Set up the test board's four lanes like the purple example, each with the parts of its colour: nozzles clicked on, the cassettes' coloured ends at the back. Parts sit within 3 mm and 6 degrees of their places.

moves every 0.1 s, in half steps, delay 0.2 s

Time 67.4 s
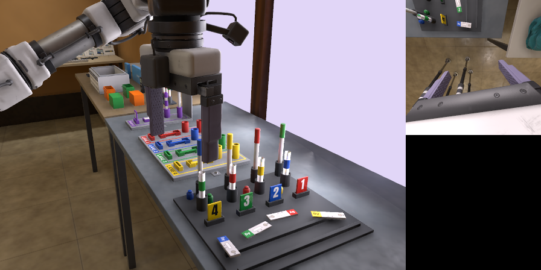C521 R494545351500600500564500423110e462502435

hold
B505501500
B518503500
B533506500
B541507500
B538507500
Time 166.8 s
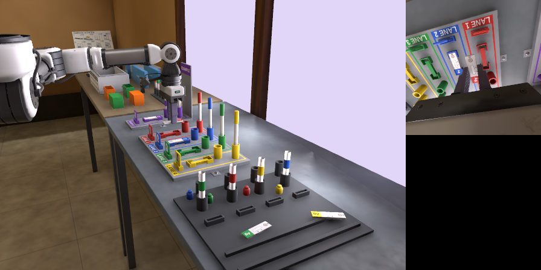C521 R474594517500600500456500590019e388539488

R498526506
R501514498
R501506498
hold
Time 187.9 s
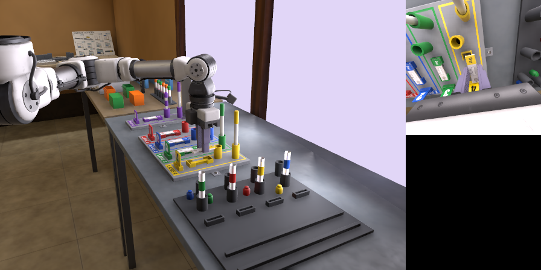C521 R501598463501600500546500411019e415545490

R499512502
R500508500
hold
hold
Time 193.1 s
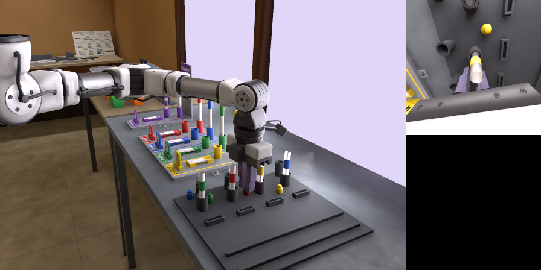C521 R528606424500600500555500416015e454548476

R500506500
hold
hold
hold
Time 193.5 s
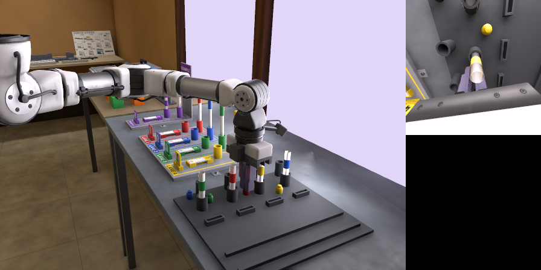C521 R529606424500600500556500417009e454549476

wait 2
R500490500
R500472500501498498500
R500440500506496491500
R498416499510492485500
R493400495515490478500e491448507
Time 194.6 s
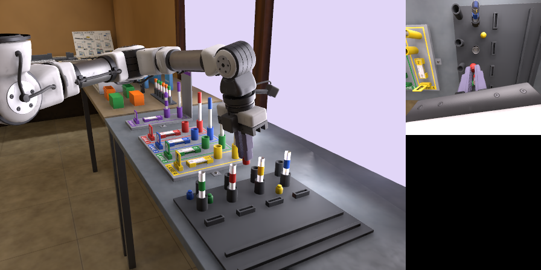C521 R526581422517598513562499422008e452537478

R465496475508496490500
R480514486503498497500
R492518493
R499514497
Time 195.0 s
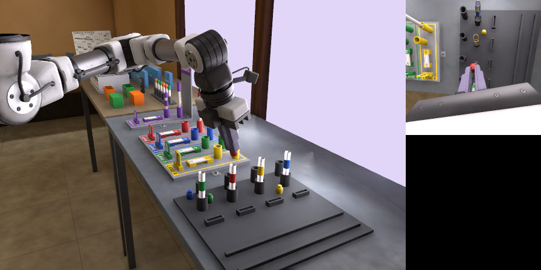C521 R518576416526594522566500425008e451529478

R500506500500500500500
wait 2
R500502500
hold
R500500500
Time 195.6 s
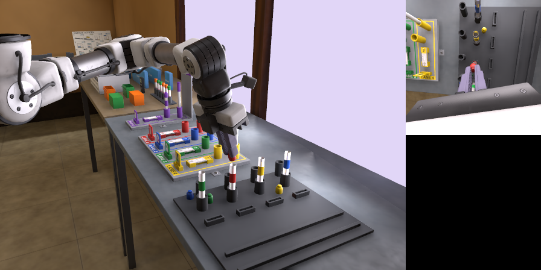C521 R518578416526594523566500425008e451530478

hold
R500500500501500498500
R497504497509500488500
R496508494518500481500
R496510494521500478500
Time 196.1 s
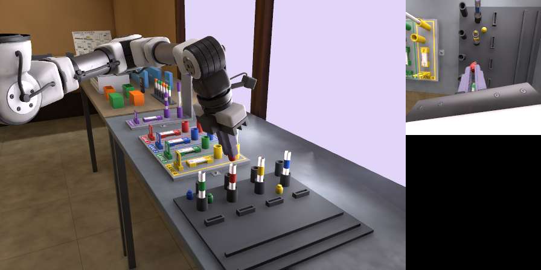C521 R518578416526594523566500425008e451530478

R497512497518500481500
R498512499
R500510500e502508501
R502506501500500500500e499508504
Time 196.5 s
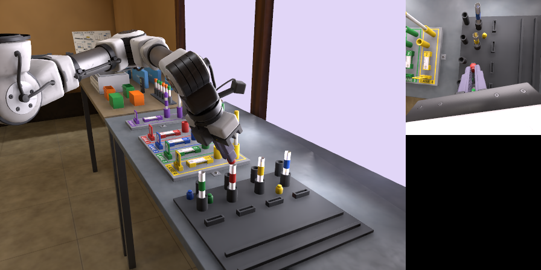C521 R517580415539585534566500425008e453527476

R501504503e499508502
R503500503497500503500
R505500504492500510500
R507500505485500516500
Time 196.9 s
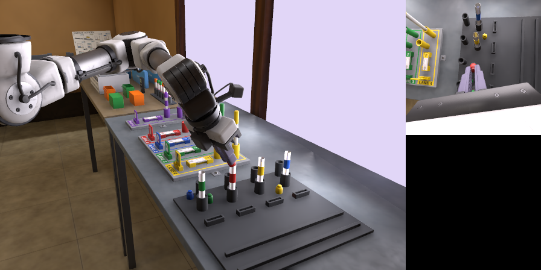C521 R517582415540585535566500425008e454528476

R507500505482500519500
R505500504480500522500
R503502503478500524500
R503502503477500525500
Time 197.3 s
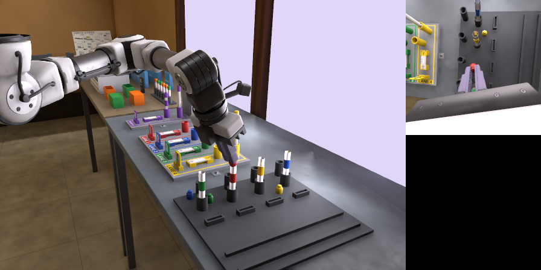C521 R518582416532591527566500425008e452530478

R505502504477500525500
R503502503480500524500
R504502501481500521500
R502502501485500518500
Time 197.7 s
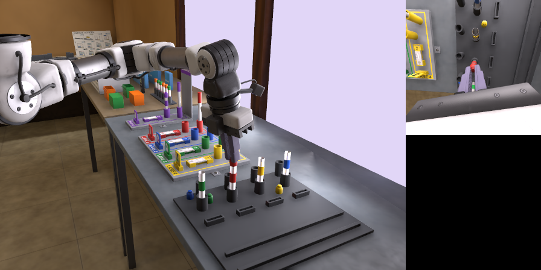C521 R519582417514598512566500425008e451534478

R502504501488500515500
R500504500493500508500
R498504499
hold
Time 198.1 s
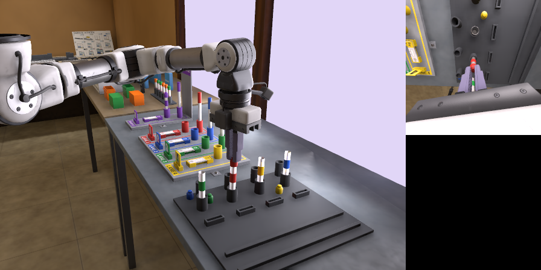C521 R520583417501600501566500425008e453537478

hold
hold
R498502499503500499500
R497504497
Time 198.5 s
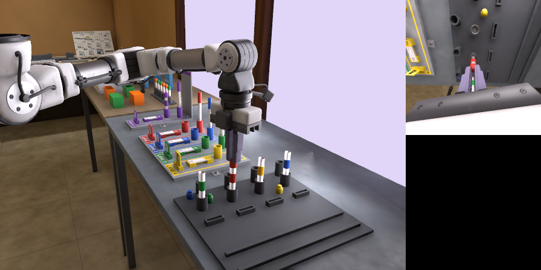C521 R519583417500600499566500425008e452538478

R497510497
R498516499
R500522500
R500528500
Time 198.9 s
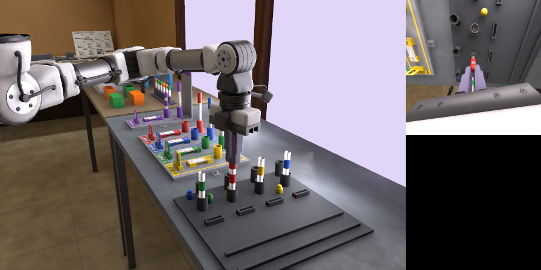C521 R519584417501600501566500425008e452537478

R500530500
R499530502
hold
hold
R500530500
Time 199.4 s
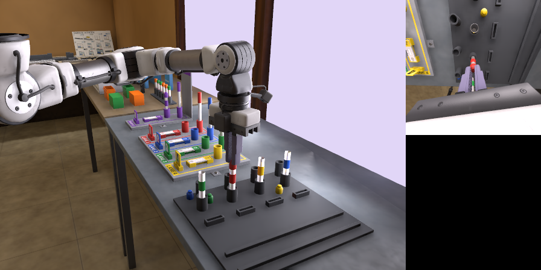C521 R519584417501600501566499425008e452538478

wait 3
R499522502
R499514502
R500504500
R500494500
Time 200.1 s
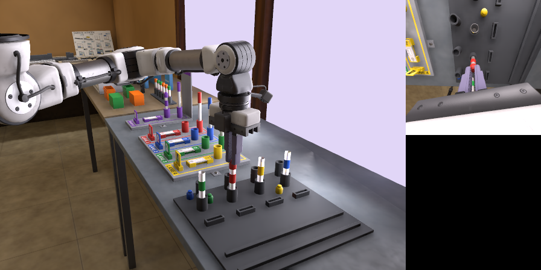C521 R519584417501600501566500425008e452538478

R500488500e503502499
R500486500
hold
R500498500
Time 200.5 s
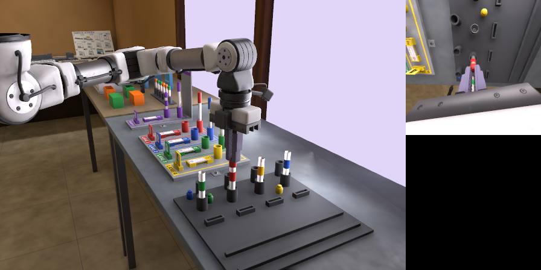C521 R519582417500600500566500425008e453537478

hold
hold
hold
R499488502e495474502
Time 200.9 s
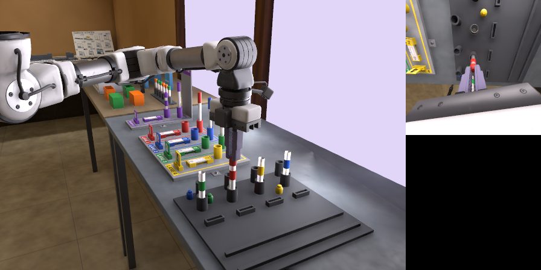C521 R519582417500600500566500425008e453537478

R499474502e493450502
R499454502
R498442506
R492446527
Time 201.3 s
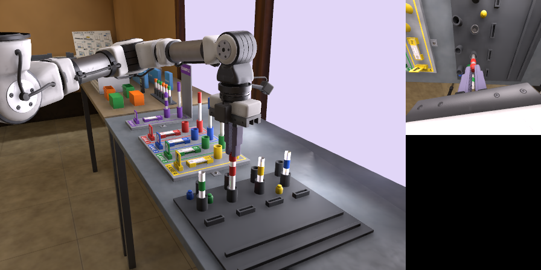C521 R519578417500600501566500425008e452532478

R483456555e454462519
R475468587e426458529
R468478610e414474533
R463488621
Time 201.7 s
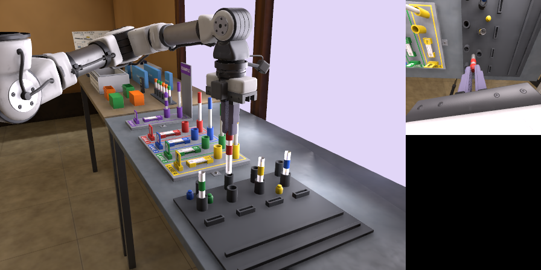C521 R517567425501600500566500425008e447525479

R463492623
R465496624e414482518
R465498624e416476512
R463498623
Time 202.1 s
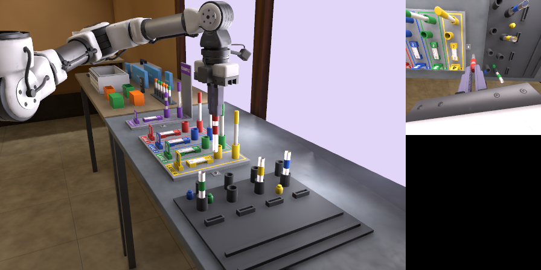C521 R509565450501600500566499425008e429522486

R463502623
R465504624500500500500
R465502624
R463500623
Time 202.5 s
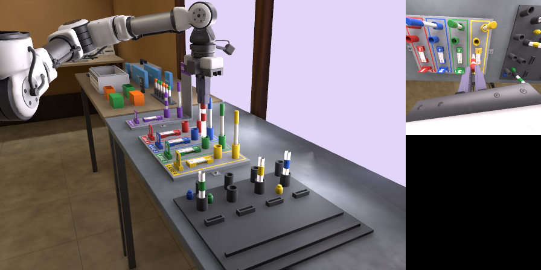C521 R502565476500600500566500425008e414521488

R463502623
R465504624
R465506622
R466508615
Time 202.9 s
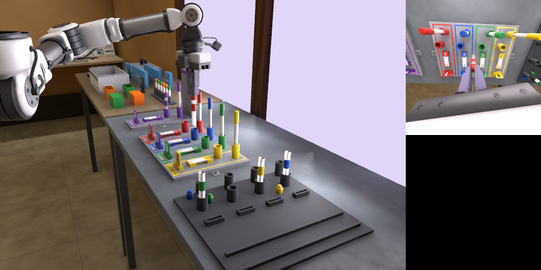C521 R494565502500600500566499425008e406523489

R469512606
R475516585
R484522563
R493522534
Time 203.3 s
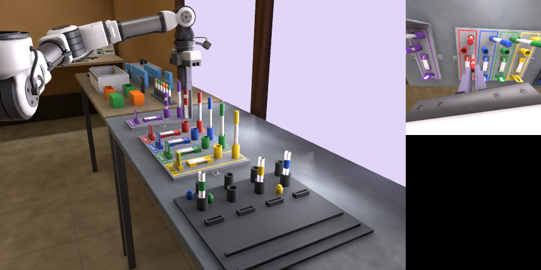C521 R487567525500600499566499425008e404524489

R499518514
R501512503
R500506500
hold
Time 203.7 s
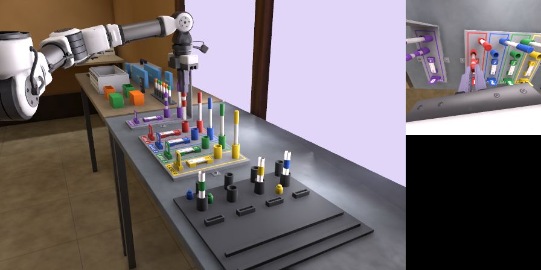C521 R485571532500600500566500425008e406526489

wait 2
R503502499
R503508499
R502516501
R500524500
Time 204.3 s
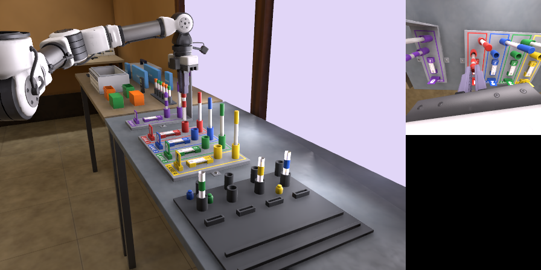C521 R485571531500600500566500425008e405527489

R500532500
R500536500
R500534500
R500528500
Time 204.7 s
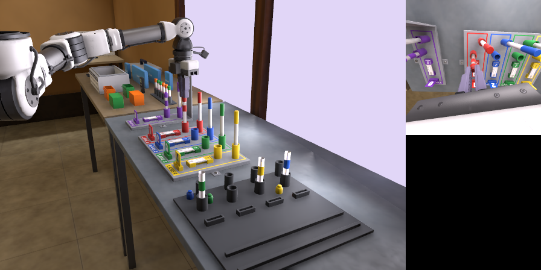C521 R485576531500600500566500425008e405529490

R500520500
R500512500
R500506500
hold
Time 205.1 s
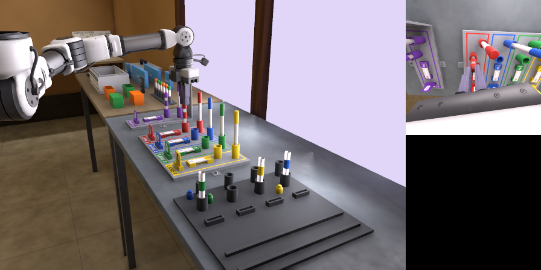C521 R486582531500600500566500425008e405532490

hold
hold
R500500500500500500514
hold
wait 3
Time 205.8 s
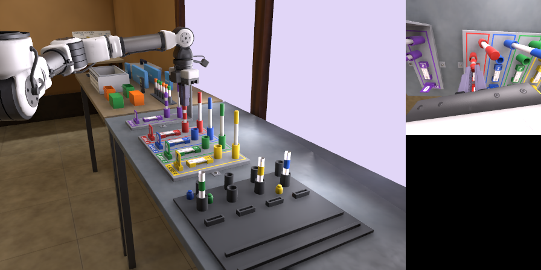C521 R486583531500600500566500425008e405532490

hold
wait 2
R500488500
R501474498500500500493
R502464484
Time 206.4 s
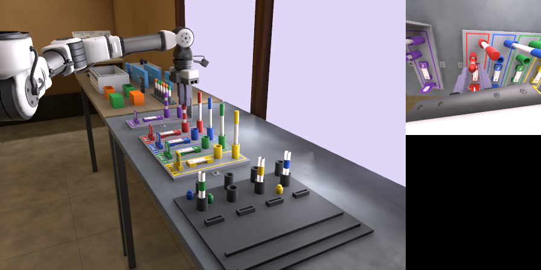C521 R486583531500600500566500425022e405532490

R502464462
R504474431
R506488402
R510502381
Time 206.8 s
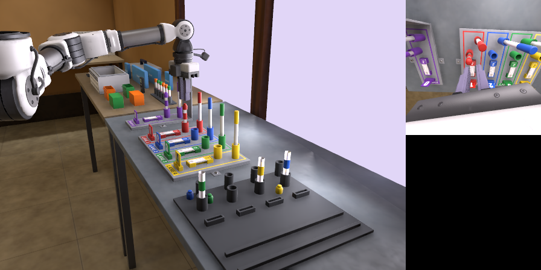C521 R486576526500600501566500425015e404529490

R510510375
R509516373
R510518371
R510522371
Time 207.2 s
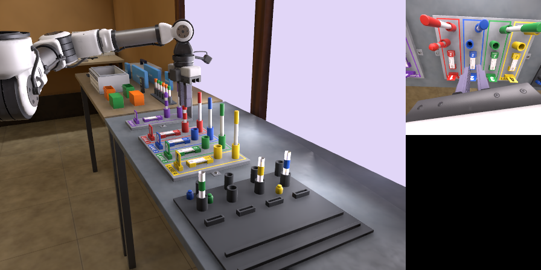C521 R488576502500600501566501425015e398528489

R510524371498502499500
R510524371e525512503
R509524373e535512503
R511524373e546510503
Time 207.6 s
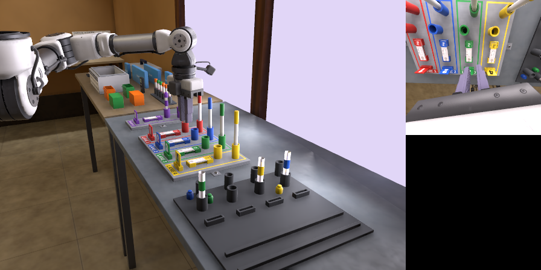C521 R490581475501600501566500425015e399529489

R511524373e558506501
R511526373e569508499
R508526374
R507528383
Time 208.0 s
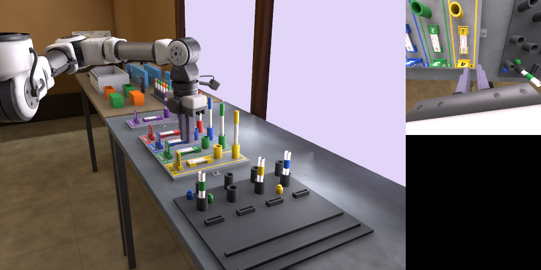C521 R492586449501600501566500424015e408531490

R508530396
R507532417
R504532439
R502526467
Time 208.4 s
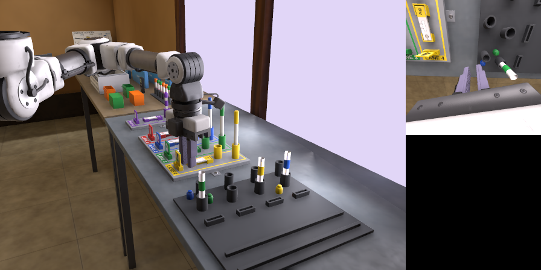C521 R493592425501600501566500424015e425532488

R501520487
R501512498500500500500
R500506500
hold
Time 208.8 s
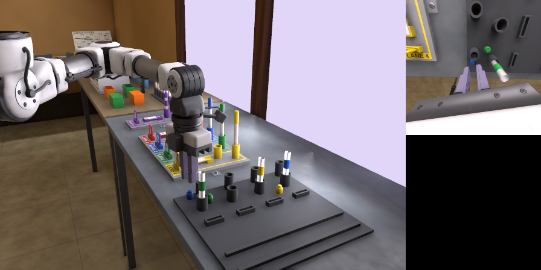C521 R494597419501600500565500424015e432534486

R500500500
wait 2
R501508503
R501520503
R501534503
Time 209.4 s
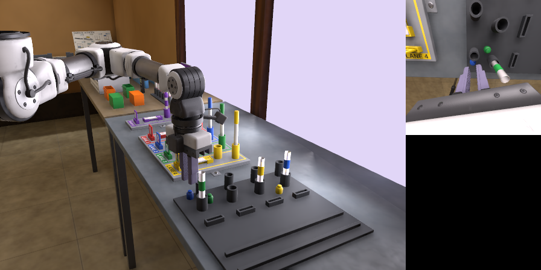C521 R494597419501600500565500424015e432535486

R500540500
R500532500
R500522500
hold
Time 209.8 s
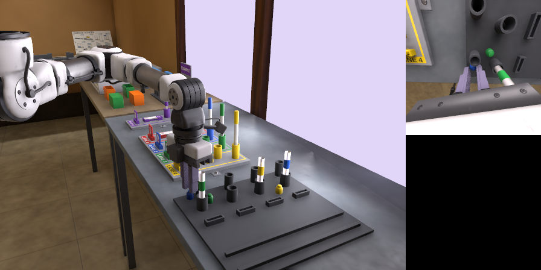C521 R494604419501600500565500424015e433538486

hold
R500504500500500500485
R500506500
hold
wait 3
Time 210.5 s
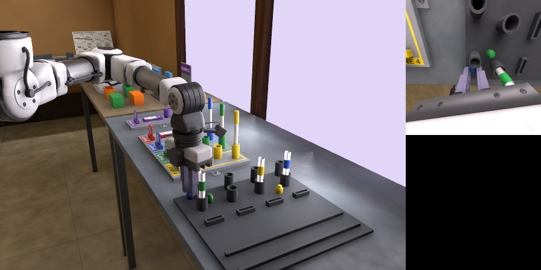C521 R494606420501600501565500424015e433539486

hold
hold
R500490500
R500470500
R500440500
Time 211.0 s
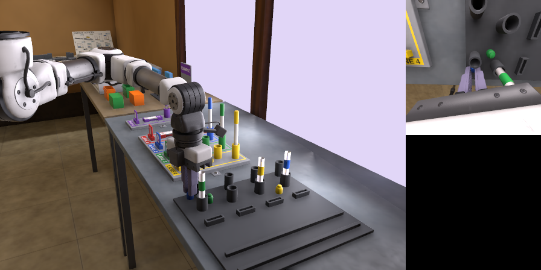C521 R494606420501600501566500424009e433539486

R504418501e498464499
R523414507503500497500e511462494
R547422512507500494500
R576436519508500490500
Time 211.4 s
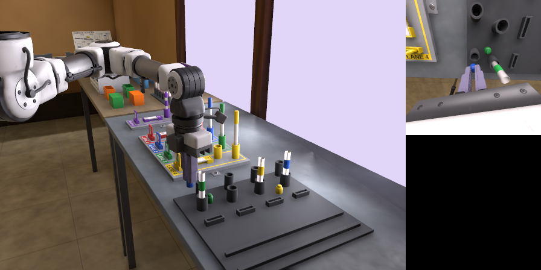C521 R494595419501600501566500424009e432533486

R596450523511500487500
R609462528513500484500
R614470527515500484500
R616478528515500484500
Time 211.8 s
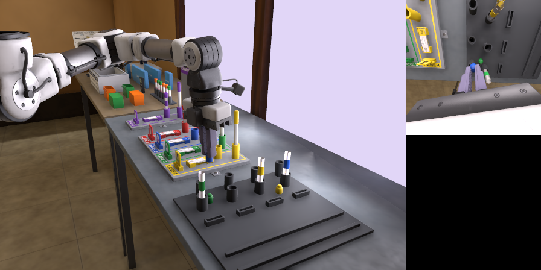C521 R508581423507600506566500424009e439526483

R616482528514500482500
R615486530514500482500
R609492530513500484500
R595504522511500489500
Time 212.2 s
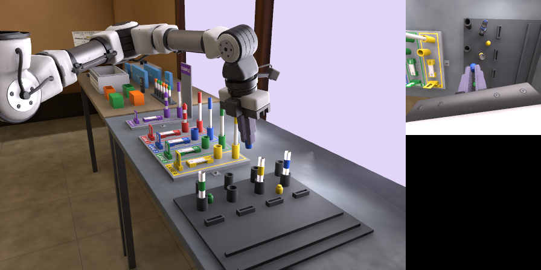C521 R532575429518597516566500425009e451521477

R573516518507500492500
R543520510
R517520505
R504514501
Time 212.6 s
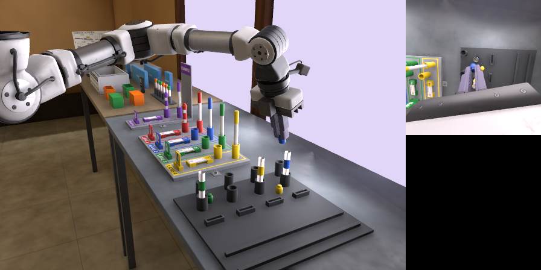C521 R552575433526594523566500425009e461521470

R500508500
hold
hold
hold
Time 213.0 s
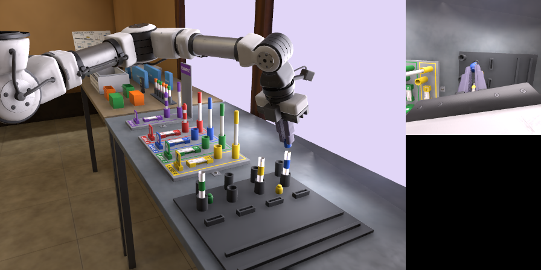C521 R554578434527594523566500425009e462523470

R497506497509500488500e493504506
R496510494517500479500
R496512494520500478500
R498510495516500481500
R499512497511500489500
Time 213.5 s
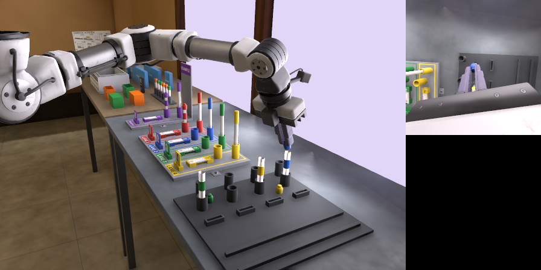C521 R553579433533590528566499425009e461523471

R500510500
R501508503
hold
R503502503496500505500
